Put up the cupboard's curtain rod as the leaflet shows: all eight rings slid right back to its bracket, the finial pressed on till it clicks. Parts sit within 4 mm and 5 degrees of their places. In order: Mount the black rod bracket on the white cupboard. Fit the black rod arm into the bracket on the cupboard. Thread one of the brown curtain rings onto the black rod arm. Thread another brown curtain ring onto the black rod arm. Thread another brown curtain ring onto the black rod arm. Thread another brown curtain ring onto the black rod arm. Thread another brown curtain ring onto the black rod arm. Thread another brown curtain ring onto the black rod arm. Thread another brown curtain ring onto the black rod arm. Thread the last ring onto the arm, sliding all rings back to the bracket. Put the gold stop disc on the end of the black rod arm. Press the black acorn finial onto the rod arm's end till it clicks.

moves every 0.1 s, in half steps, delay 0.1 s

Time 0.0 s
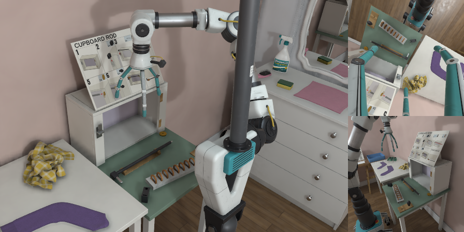C533 R478671540500600500427500431175t500404700i583548700m417548700e564602565

R500498497
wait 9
B498495504
B492484515
B486469527
B481457537
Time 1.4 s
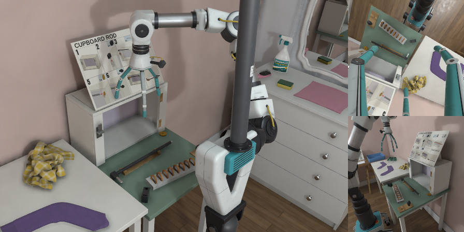C533 R478671539500600500429500430175t500404700i583548700m417548700e566602566

B480452540
B481457537
B486469527
B492486514
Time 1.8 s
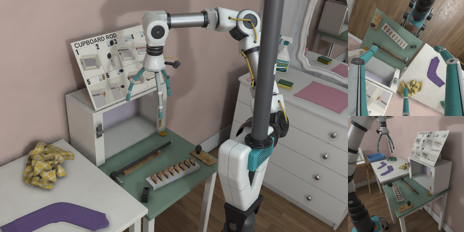C533 R492671538500600499437499423175t500404700i583548700m417548700e575602574

hold
hold
hold
hold
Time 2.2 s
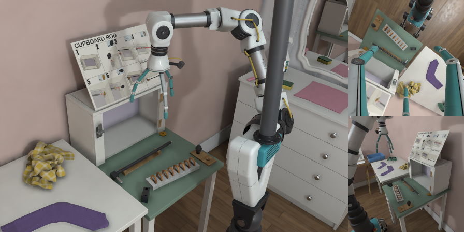C533 R493671536500600500439500421175t500404700i583548700m417548700e573602573

hold
hold
hold
hold
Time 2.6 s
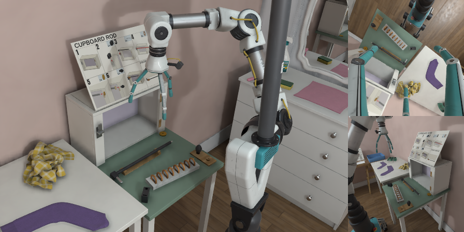C533 R493671536500600500438500421175t500404700i583548700m417548700e575602574

hold
hold
hold
hold
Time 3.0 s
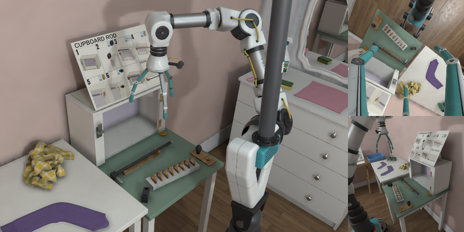C533 R494671537500600500438500421175t500404700i583548700m417548700e575602574

hold
R501510494500484500500t500504500i496498500m504498500
R500522493498468501500t500510500i492495500m508495500
R501532490498454501500t500512500i490494500m510494500
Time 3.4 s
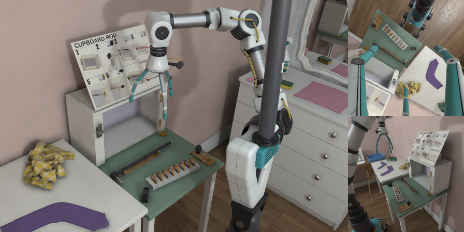C533 R494671537500600500440500420175t500405700i582547700m418547700e575602574

R498536489498450501500t500511500i490495500m510495500
R499536488497448502500t500511500i490495500m510495500
R498538487497448502500t500511500i491495500m509495500
R499538488497446502500t500511500i491494500m509494500
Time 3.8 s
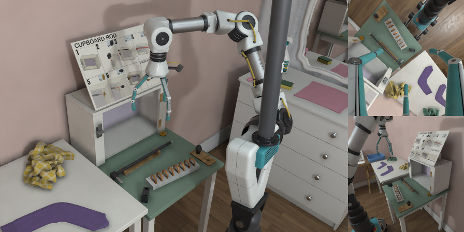C533 R493677535500600498462498408145t500421700i568540700m432540700e573606578

R499538488498446501500t500511500i491494500m509494500
R499536488498446501500t500511500i491494500m509494500
R499538488497448502500t500511500i490495500m510495500
R499536488497448502500t500511500i490495500m510495500
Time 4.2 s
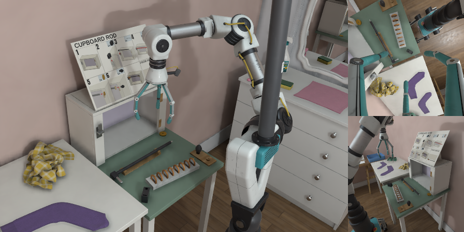C533 R493683534500600497490497401116t500437700i556532700m444532700e570611583

R499538488497448502500t500511500i490495500m510494500
R501538487497448502500t500512500i490494500m510494500e486530522
R499538488498448504500t500501500i499499500m501499500
R499538488498448504500t500510498i487492498m513493498
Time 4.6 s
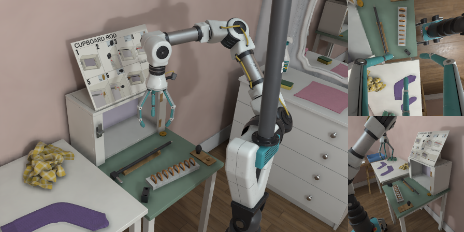C533 R493689533500600495519495402086t500452700i543525700m457525700e567616586

R499536488498446504500t500503500i498499500m502499500
R499538488498446504500i497498500m503498500
R499536488498448504500i502501501m498501501
R499538488498448504500
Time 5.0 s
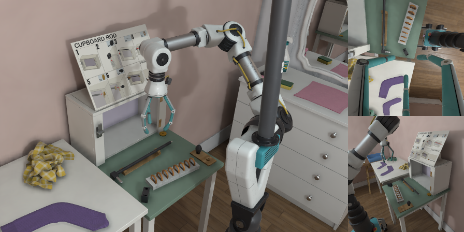C533 R493695531499600493546494412074t500457700i538522699m462522699e565620589

R499536488498448504500
R499538488498448504500
R499536488497448507500
R499538488497448507500
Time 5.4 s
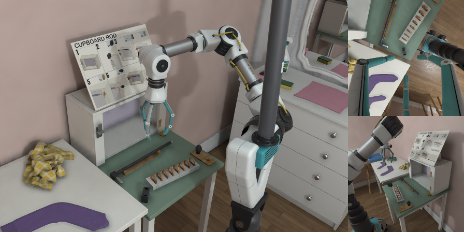C533 R493701530500600492570494429075t500456700i538522700m462522700e562626592

R499538488497448507500
R499538488499446506500
R499536488499446506500e487534513
R499538488499448506500e486534512
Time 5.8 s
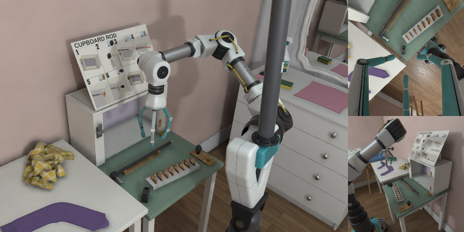C533 R492708528499599490587496451075t500456700i538522700m462522700e559632595

R499536488497448507500e490534514
R499538488497448507500
R499538488497448507500
R501538490497448507500
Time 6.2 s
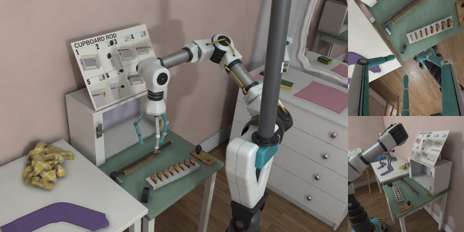C533 R492714527499599488598499478075t500456700i538522700m462522700e557637596

R501538490497448507500
R501538490498448508500
R499538488498448508500
R499536488498448508500
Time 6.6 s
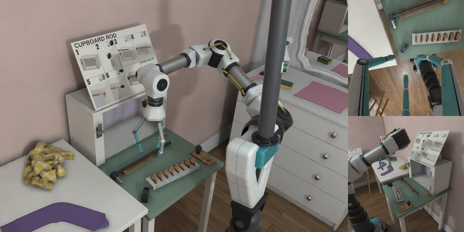C533 R492720526499599486600502507075t500456700i538522700m462522700e555643598

R499536488498448508500
R499536488498448508500
R499538488498448508500
R499538488498448508500e493534507
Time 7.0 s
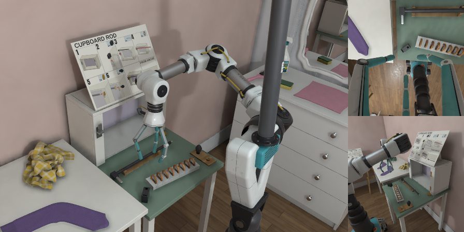C533 R492726524498599485593507535075t500456700i538522700m462522700e554649600

R498538489498448508500
R499538488498448508500
R499538488498448508500
R499538488498448511500
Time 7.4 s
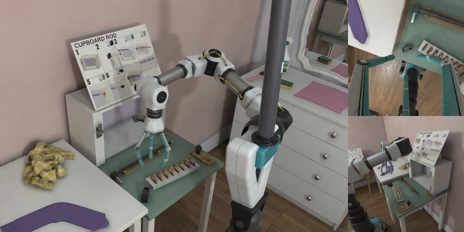C533 R492732523498599484579511560075t500456700i538522700m462522700e552654600

R501536490498448511500
R501536490498448511500
R501536490498448511500
R499536491499448510500
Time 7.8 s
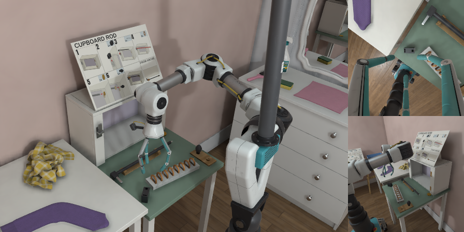C533 R492738521498598482559516579075t500456700i538522700m462522700e551660601

R499534491499450510500
R498524494500464507500
hold
R501504497
